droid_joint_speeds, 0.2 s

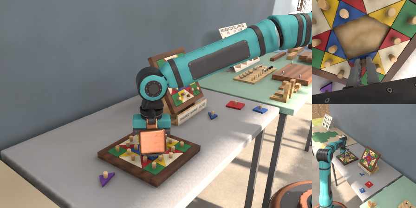R joints -37 15 95 0 69 -82, 643 442 42, -1 0 -100, -87 -49 1, 11. Base. Camera 268 1105 526, 44 -81 -39, -88 -48 1

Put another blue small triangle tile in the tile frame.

[0.00, 0.00, 0.02, 0.00, -0.02, 0.00, 1.00, 0.000, 0.000, 0.00]
